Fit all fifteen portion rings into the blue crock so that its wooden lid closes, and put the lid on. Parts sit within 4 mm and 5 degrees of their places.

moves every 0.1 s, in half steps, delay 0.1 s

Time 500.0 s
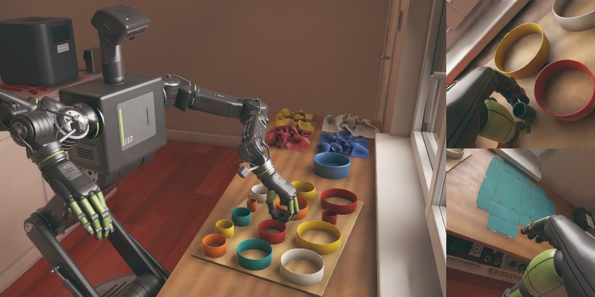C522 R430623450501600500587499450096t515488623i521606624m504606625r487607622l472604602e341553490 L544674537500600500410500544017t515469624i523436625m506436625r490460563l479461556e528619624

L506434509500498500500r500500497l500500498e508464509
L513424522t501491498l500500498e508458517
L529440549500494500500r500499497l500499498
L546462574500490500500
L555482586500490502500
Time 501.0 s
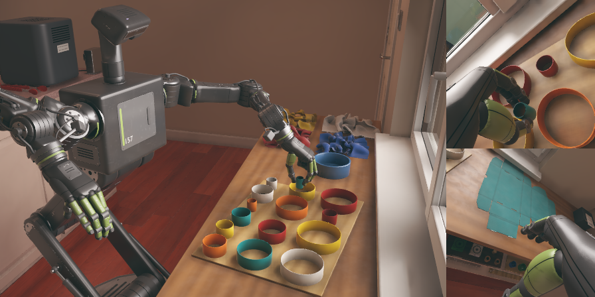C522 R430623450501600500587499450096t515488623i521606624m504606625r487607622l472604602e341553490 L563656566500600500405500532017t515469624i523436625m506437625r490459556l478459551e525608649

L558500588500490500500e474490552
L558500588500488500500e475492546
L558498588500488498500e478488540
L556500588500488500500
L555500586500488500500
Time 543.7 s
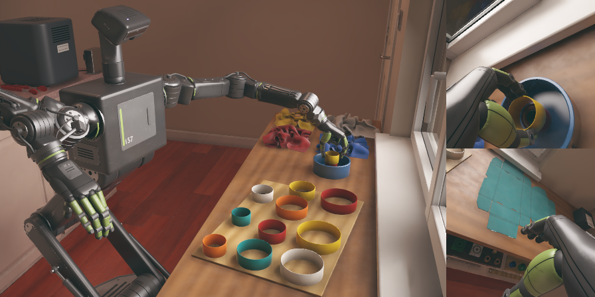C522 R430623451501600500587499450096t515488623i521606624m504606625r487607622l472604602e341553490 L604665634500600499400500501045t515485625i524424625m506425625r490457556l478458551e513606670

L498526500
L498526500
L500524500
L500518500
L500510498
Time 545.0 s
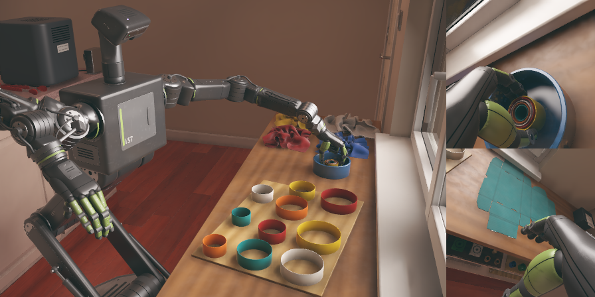C522 R430623451501600500587499450096t515488623i521606624m504606625r487607622l472604602e341553490 L604673634500600499400500501045t515485625i524425625m506425625r490457556l478458551e513609668

hold
Lt500494499i500503499m500502499
L500498498t501500500i500501500m500501500
Lt500502500i500498500m500498500
L500494498t500504500i500496500m500496500
L498480500t500507500i500491500m500490500r500501502l500501501
L500464500t500506500m500492500r500503503l501503503
L500454500t500502500m500495500r500501505l501502505e495480507
L500456500r500501503
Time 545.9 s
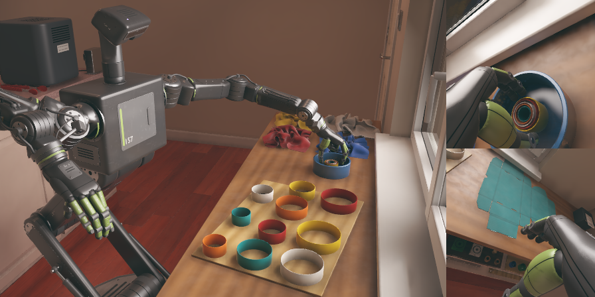C522 R430623451501600500587499450096t515488623i521606624m504606625r487607622l472604602e341553490 L604669634500600499400500501061t515492625i524416625m506416625r490458558l478460552e513608669

L500472500r500500502l500500502
Lr500500503l500500503
Lr500500504
Ll500500503
L498496498t500506500i500494500m500494500
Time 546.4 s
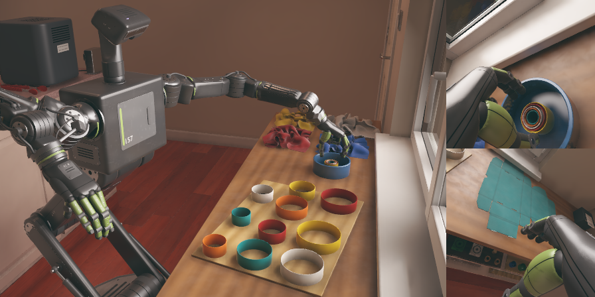C522 R430623451501600500587499450096t515488623i521606624m504606625r487607622l472604602e341553490 L604663634500600499400500501062t515492625i524415625m506415625r490459563l479461557e513606670

L487488486500502500500r500500502
L473480471500504500500r500501501
L455482452500506500500r500501501l501500501
L438486438500508500500
L427494428500508500500
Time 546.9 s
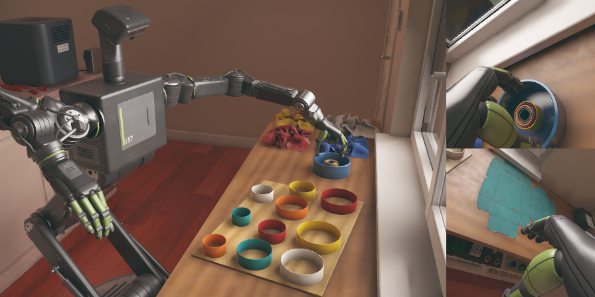C522 R430623451501600500587499450096t515488623i521606624m504606625r487607622l472604602e341553490 L600661629500600499400500503073t515497625i524409625m506409625r490460566l478461559e511605672

L424498422500510500500
L424498420500510502500
L426498420500510502500
L423500418500510502500e512502487
L424500422500510502500e516504480
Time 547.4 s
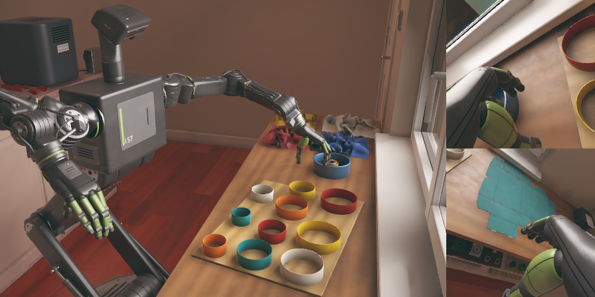C522 R430623451501600500587499450096t515488623i521606624m504606625r487607622l472604602e341553490 L578659606501600499401501513073t515498625i524409625m506409625r490460566l479461560e510605673

L426498422500510500500e521508473
L424498420500510500500e525510466
L424498420500510502500e529512461
L424500422500510502500e531514453
L426500422500510500500
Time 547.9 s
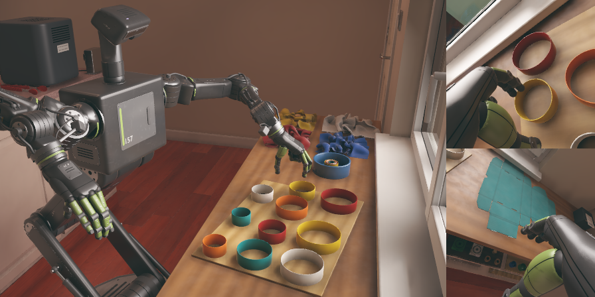C522 R430623451501600500587499450096t515488623i521606624m504606625r487607622l472604602e341553490 L556659584500600499402500522073t515498625i524409625m506409625r490460566l479461560e516607665

L426500420500510500500
L424500422500510502500
L424498422500510502500
L424498422500510500500e527516408
L424500422500510500500e524510403
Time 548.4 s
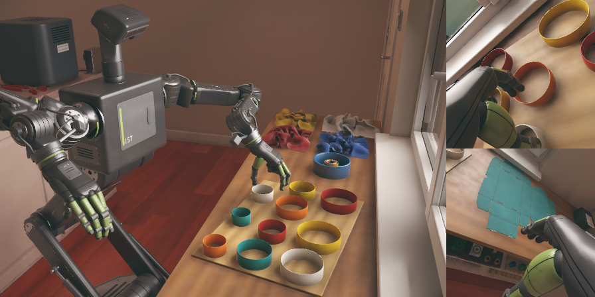C522 R430623450501600500587499450096t515488623i521606624m504606625r487607622l472604602e341553490 L535659562500600499405500531073t515498625i524409625m506409625r490460566l479461560e525613646

L426504424500510500500
L434512428500510502500
L450524449500508502500
L469530472
L487520488
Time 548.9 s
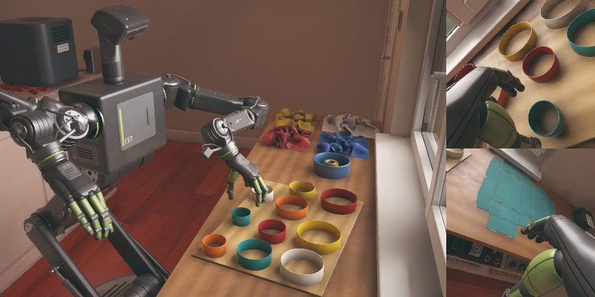C522 R430623450501600500587499450096t515488623i521606624m504606625r487607622l472604602e341553490 L517662542500600500408500539073t515498625i524409625m506409625r490460566l479461560e528618621

hold
L500500502
hold
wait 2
L503498503
hold
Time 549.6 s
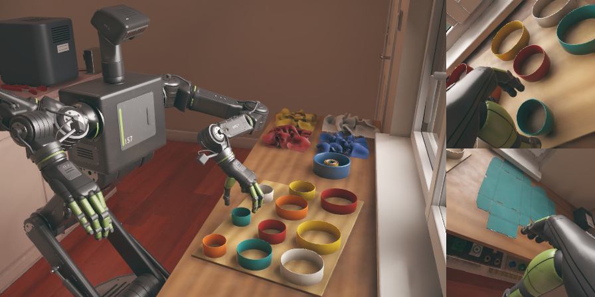C522 R430623450501600500587499450096t515488623i521606624m504606625r487607622l472604602e341553490 L515665541500600500408500540073t515498625i524409625m506409625r490460566l479461560e528620619

hold
hold
L501512504
L501526504
L500532502
